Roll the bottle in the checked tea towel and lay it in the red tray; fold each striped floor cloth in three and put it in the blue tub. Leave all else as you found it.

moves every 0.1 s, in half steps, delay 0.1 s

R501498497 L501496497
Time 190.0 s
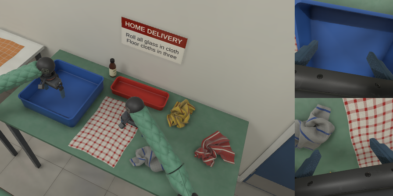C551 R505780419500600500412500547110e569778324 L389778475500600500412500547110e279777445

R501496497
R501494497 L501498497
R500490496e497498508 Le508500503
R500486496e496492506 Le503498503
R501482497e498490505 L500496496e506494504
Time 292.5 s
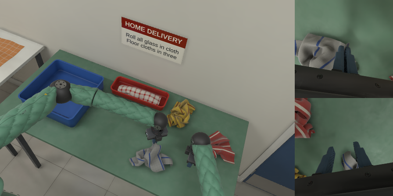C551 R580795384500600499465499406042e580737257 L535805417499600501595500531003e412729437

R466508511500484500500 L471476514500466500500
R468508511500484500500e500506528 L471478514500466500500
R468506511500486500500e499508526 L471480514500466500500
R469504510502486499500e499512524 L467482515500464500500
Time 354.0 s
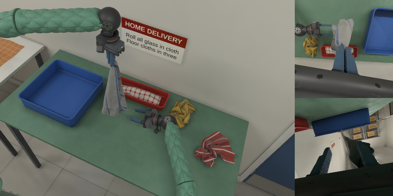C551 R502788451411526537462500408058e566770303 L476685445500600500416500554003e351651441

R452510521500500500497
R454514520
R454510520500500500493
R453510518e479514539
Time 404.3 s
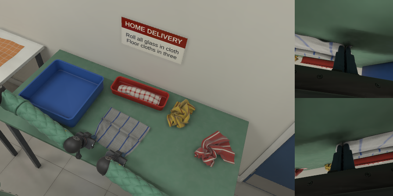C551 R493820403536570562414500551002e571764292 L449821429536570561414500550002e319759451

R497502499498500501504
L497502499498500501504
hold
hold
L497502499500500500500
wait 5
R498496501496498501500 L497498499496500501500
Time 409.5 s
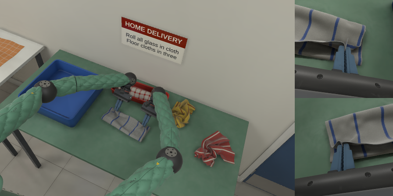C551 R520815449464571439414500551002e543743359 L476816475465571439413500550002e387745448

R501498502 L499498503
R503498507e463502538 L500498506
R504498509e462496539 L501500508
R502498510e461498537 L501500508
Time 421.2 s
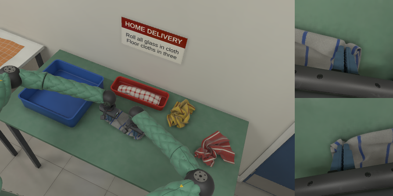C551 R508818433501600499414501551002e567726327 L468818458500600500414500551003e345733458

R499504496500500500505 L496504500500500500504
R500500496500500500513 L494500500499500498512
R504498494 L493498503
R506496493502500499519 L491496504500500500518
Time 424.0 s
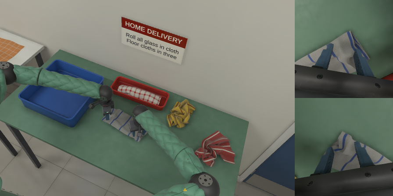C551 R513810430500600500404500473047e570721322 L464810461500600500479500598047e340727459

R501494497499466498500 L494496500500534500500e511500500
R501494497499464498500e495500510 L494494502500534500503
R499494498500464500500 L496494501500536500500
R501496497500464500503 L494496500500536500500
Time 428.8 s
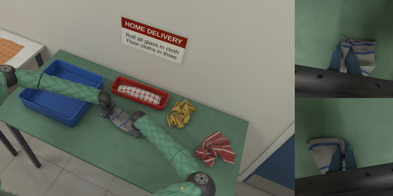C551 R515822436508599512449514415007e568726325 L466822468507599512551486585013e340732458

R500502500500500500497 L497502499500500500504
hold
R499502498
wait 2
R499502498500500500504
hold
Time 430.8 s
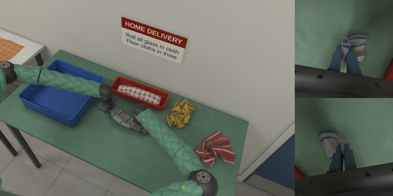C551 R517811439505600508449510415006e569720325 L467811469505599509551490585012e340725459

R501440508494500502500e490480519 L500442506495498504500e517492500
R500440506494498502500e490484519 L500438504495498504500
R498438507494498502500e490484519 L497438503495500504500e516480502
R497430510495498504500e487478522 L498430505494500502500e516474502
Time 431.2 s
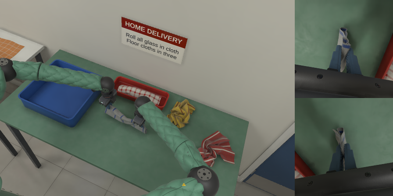C551 R517799440503600504449506414006e568714326 L467799471502600505551495586012e341721459

R497432510495498504500 L498434505494498502500
R498440507494500502500 L496442506494498502500
R498456505 L497456503
R496476501498500501500 L496476501499500503500
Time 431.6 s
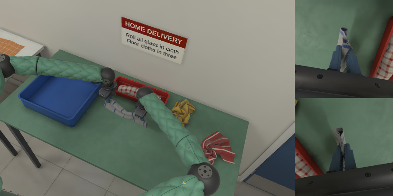C551 R517785443501600501450501414005e567709327 L467786472501600501550499587012e341714459

hold
L499496498500500500500
hold
hold
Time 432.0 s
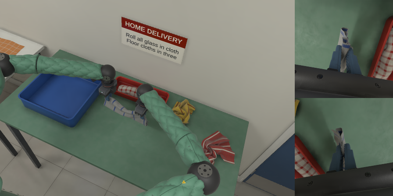C551 R517783443500600500450500414005e567708327 L467783473500600500550500587012e341713459

R497496499
hold
L497498499
hold
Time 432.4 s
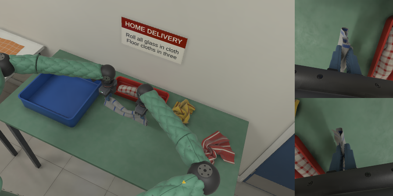C551 R517783443500600500450500414005e567708327 L467783473500600500550500587012e341713459

hold
hold
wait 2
R492492501 L491490499
R484484504500498500500 L482484503e500496500
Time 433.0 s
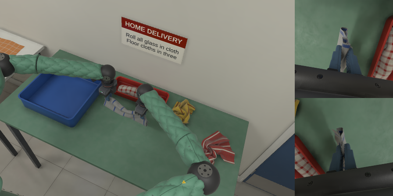C551 R517783443500600500450500414005e567708327 L467783473500600500550500587012e341713459

R469468508 L468470506500498500500
R457456511500498500500 L454458508
R443452514500496500500 L439450509500496500500
R436454517e469484551 L433452509500496500500
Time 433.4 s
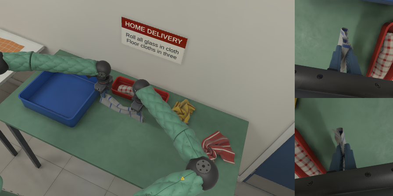C551 R511776445500600500451500413005e565705330 L460776474500600500549500587012e335710459

R430460519498496501500 L427458511500496500500
R427470518498496501500 L425472510498496501500e446494493
R422482516500496500500 L420482510e436498491
R419488517 L416488510500498500500e435502489
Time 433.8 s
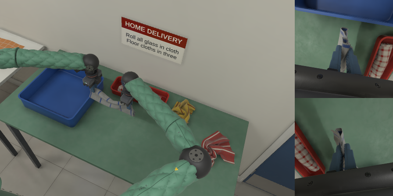C551 R495769450500600500453500412005e560701339 L444769477500600500546500589012e320706457

R415492514500498500500 L411492509500498500500
R411492514500496500500 L409492508500496500500
R406494513e450502563 L404492508
R404494512500498500500e446502564 L402492507
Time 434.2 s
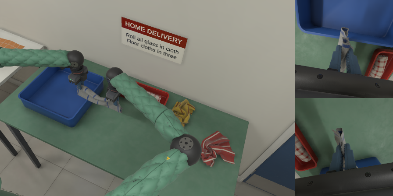C551 R477768454501600500455500410005e552700350 L425768479501600500544499590012e302706454

R401494511500496500500e443502563 L399492505499498503500
R405494510e441504562 L403494504499496503500
R407496509501498502500e440508560 L405494503500496500500
R407494509501496502500 L405494505
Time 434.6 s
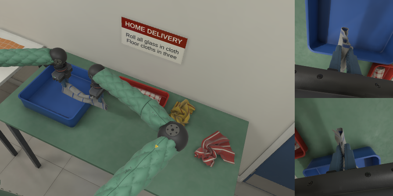C551 R455767457501600500457500410005e541698362 L402767482500600500543500590012e283707447

R409496508 L407494504500498500500
R410496507 L409496504e439510464
R416498505500498500500 L415496503501498502500e446504466
R420498504500496500500 L419496502501496502500
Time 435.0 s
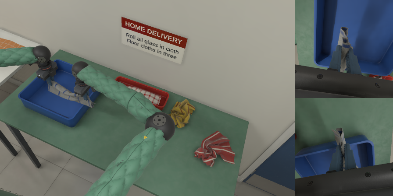C551 R435767459501600500458500409005e529698372 L382767483501600500542499591012e266709438

R423502502e438508544 L421502501500498500504
R420510504e432512546 L419508502
R419516502e433516543 L419516502
R421524501 L421522501499500503500
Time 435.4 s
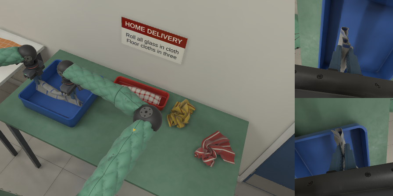C551 R418769461501600500460500408005e517698381 L365769484501600500540499591012e252711428

R431528499 L431528499
R443532497501500502500 L444532499
R464532495 L464532495
R477538492 L477534492
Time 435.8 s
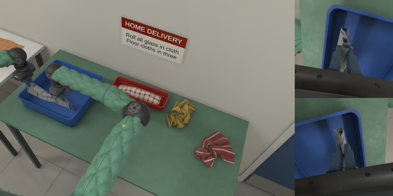C551 R404776461501600500460500409005e507702387 L351776485500600500540500592012e243714420

R491542488e481526512 L489540489
R496546489e483530511 L496546489
R498550490e487538510 L498550490502500499500
R498552490e487542510 L499552492
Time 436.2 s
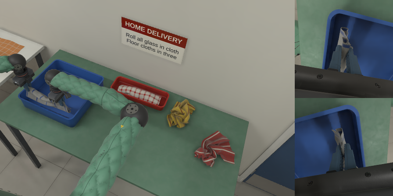C551 R402786460500600500460500409005e505707389 L348786483500600500540500592012e241717417

R500546494e483540511 L500546494500500500500
R500538496497500499500e484532508 L500538496497500503500
R501532497494500500500 L501532497495500504500e522504524
R503526501492500501500 L502526499494500507500
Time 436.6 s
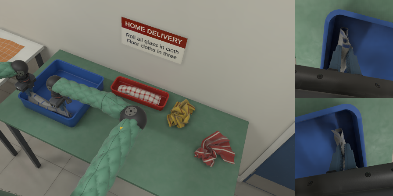C551 R401796459501600498460499409005e504713390 L348796483499600499540502592012e241719418

R505522502490500502500 L503520503494500507500
R505524502489500500500 L503522503494500507500
R504520505489498500500 L506518504492500507500
R502518506487498501500 L505518507491502510500
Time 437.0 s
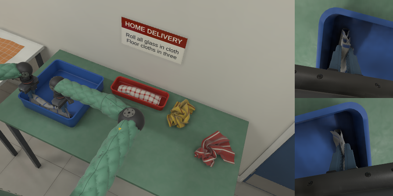C551 R402802460500600491460492409005e502718391 L348802484494600494540508591012e245719422

R505518507487500501500 L506518509491502510500
R506518510486500501500 L507516512491500510500
R510516513486500501500 L507514512488500509500
R508516514486498501500 L507516512488502509500
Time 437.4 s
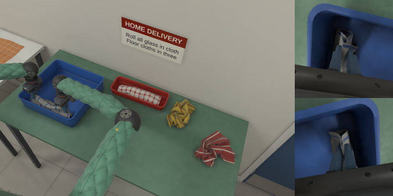C551 R403807463499598480460482410005e498723392 L350806487487598487540518590012e252720427

R507516512487498501500 L507516512489502511500
R507514512486500501500 L509514512489500511500
R509514512486500503500 L510514513489500511500e554502539
R507516512484498504500 L508514514488502509500e556506538
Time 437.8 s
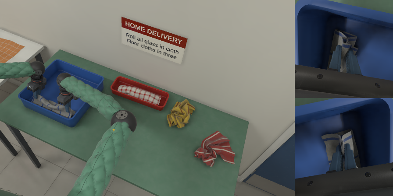C551 R405810466498595470461472412005e493728394 L351810490480595478538528588012e259721434

R508514514484498502500 L508512514487502510500
R508512514484498502500 L505514513487502510500
R507514512486498501500 L508512514489502511500
R507512512486498503500e444528511 L510510513489502511500
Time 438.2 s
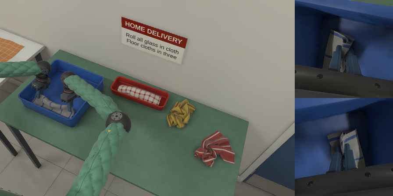C551 R406814470496591458463460416005e487734395 L352814494473591469537540584012e268722439

R510508513486500503500e441526513 L507508512488502509500
R507508512486500503500e436530512 L507506512488502507500
R507508512486498503500 L507506512488502509500
R506506510486498503500 L507506512488502509500
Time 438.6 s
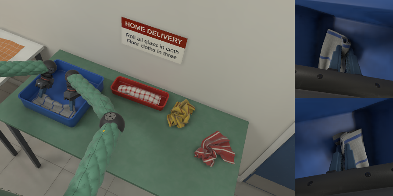C551 R408817473494586449465451421005e480737397 L354817497467586462535549580012e277724444

R508504510486498503500 L507504512488500509500
R507504506488498503500 L506502509491500506500
R505502502492500501500 L506500504493502505500
R503498501 L503498501
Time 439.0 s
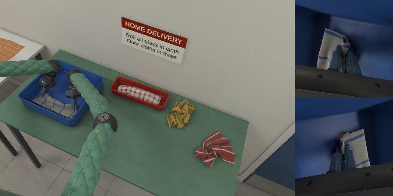C551 R409819476493580441467442425005e471742398 L355818500462581455533557575012e284726448

R502496499498500501500
L501496497500500500500
hold
hold
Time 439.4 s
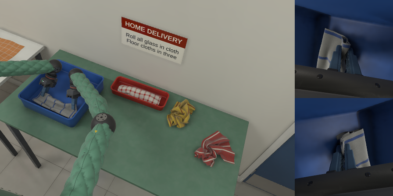C551 R409819476493580440467441426005e469743398 L356818500461580454533558574012e286726448

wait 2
L503496497
hold
L502496495
hold
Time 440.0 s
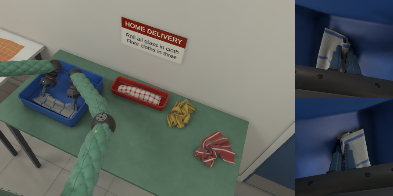C551 R409819477493580440467441426005e469743398 L356818500461580454533558574012e287726448

hold
hold
R500492494502500499500 L500492496502500499500
R499486492506500500500 L500486494505498496500
R501478491514502499500 L499476492510498492500
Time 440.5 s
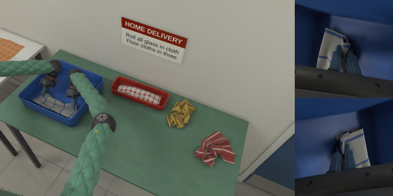C551 R409818476493580441467442426005e470742398 L356818500461581455533558575012e286726448

R501468491518502497500 L498468490515498488500
R499460492522502496500e522468500 L500460494518496486500e473484487
R499454496525504497500e525462499 L499452498520496486500
R503450503527504498500e525462499 L503448503521496483500
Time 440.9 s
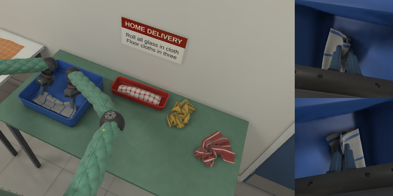C551 R409812475495588453464455418005e480735397 L356811499470588464536546581012e278723445

R506448509527504498500 L506448509521496483500
R509442522526502496500 L511444522521498483500
R515442533528502495500 L516442535521498483500
R521450541528502495500e497466503 L519450544523498482500
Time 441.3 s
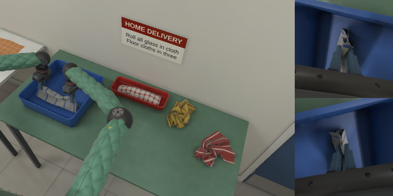C551 R410801479496596472461473412005e489725395 L357800503482596478539527588012e269718440

R525466548528502495500e493474505 L524464549523500482500
R529478557526500496500e483488507 L526478556522500485500e517500510
R533490567526500494500e471500509 L531488567521500487500e530504521
R537492578525500492500e460506514 L537492578523500487500e543504526
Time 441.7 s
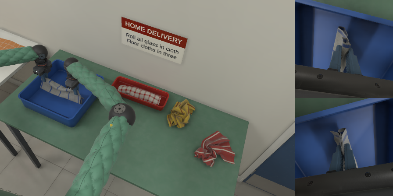C551 R416794491500600491460492409005e491717395 L362794515494600494540508591012e267717439

R537496584525500492500e454512514 L540496585523500487500e548510528
R538494586525500492500e450514515 L538494586523500487500e551510527
R536496580525500492500e448520516 L538494580523500489500
R536498576523500493500e443524518 L534496575520500490500
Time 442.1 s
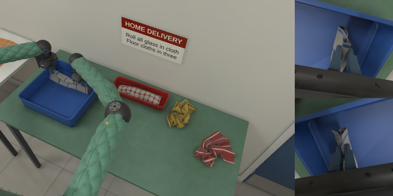C551 R424794510505600508460510409005e486715396 L371794534504599510540490591012e274717443

R531500567519500493500 L533500567516500492500
R529504562515500494500 L529506562513500495500
R525512553511500496500 L526512554511500496500
R517516532509500496500 L518516536509500496500
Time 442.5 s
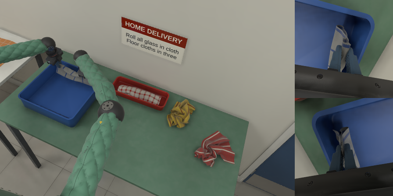C551 R430795525509598520460522411005e479718399 L377795548509598520539478589012e282719447

R510518513507500497500 L510520513507500497500
R504522500 L503520501
R500526496 L500522496
R499524492 L500524494499500503500
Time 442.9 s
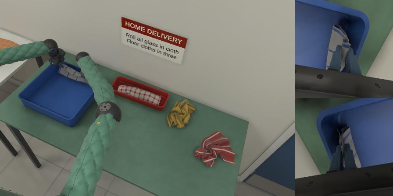C551 R432800529511597523461525412005e476722399 L379800552511596524539474588012e285722448

R498524490498500501500 L497526493497500503500e530514512
R497524486496500501500 L497522486494500502500
R495522481494500502500 L495518481494500502500
R496518478494500502500 L494520479494500502500
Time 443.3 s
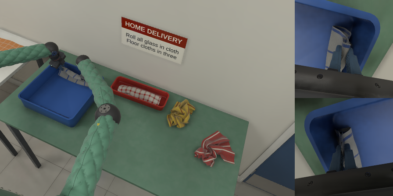C551 R431807527510597521461523411005e475725399 L378806551510597521539477589012e286723449

R493518477494500502500 L494518479494500502500
R491520478493500503500e458530503 L493518477493500503500
R491520478493500505500 L491520478491500504500
R493516477493500505500 L492520480493500505500
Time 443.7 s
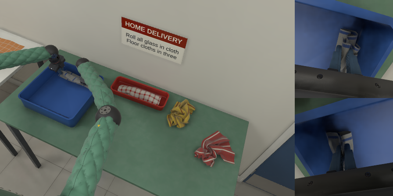C551 R430812523508598516460518410005e475728399 L377811547508598516539482590012e286725448

R493518477493500503500 L494518479493500505500
R493516477491500504500 L493514477491500504500
R493514477491500504500 L491512478491500504500
R493512477493500503500 L491512478493500503500
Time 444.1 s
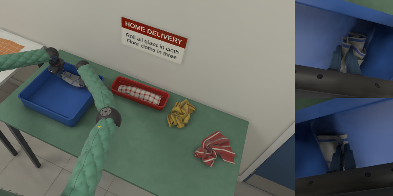C551 R428816519505599510460511409005e476731399 L375815543505599510540489591012e286726448

R493512477493500503500 L493512477493500503500
R494510479493500503500 L492510480493500503500
R495506481494500502500 L493506483493500505500
R494502485496500501500 L495502487
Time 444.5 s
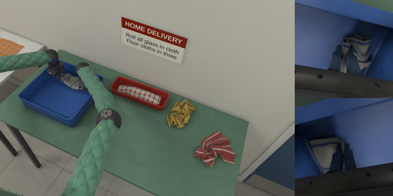C551 R426819515503600505460505409005e476733398 L373818539503600505540494591012e285728448

R498498490496500501500 L498500490498500501500
L500498494
R500496496 Le526506511
hold
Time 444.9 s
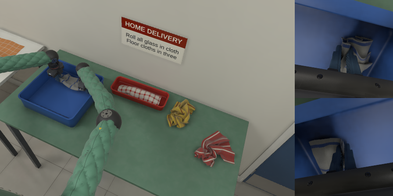C551 R426820514502600503460503409005e476734398 L373819537502600504540496592012e285728448

hold
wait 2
R502496495
R504494494
hold
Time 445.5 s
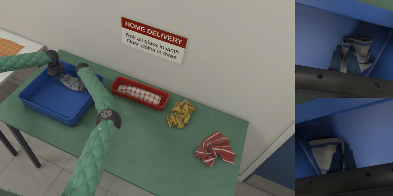C551 R426820514502600503460503409005e476734398 L373819538502600504540496592012e285727448

hold
hold
R499496492 L500496494
R497498488 L498496490
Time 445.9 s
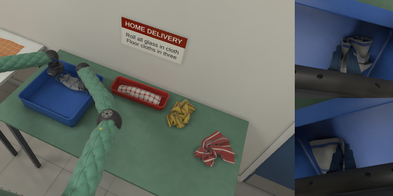C551 R426820514502600503460503409005e476734398 L373819537502600504540496592012e285727448

R496498484 L494496485
R495498483 L493498483
R495496481 L495498481
R495498481e483508500 L495498481
